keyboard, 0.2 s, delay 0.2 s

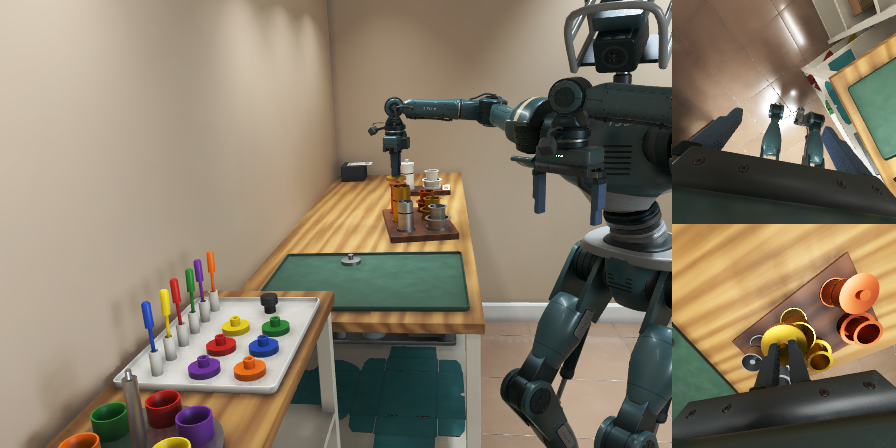R 172 346 1896, -1 100 0, 41 1 91, 13. L 403 285 1048, 0 100 0, -53 0 85, 110. Base. Camera 536, -2 26 97, 100 7 0

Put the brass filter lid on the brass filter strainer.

R> d1 f11 w2 x13
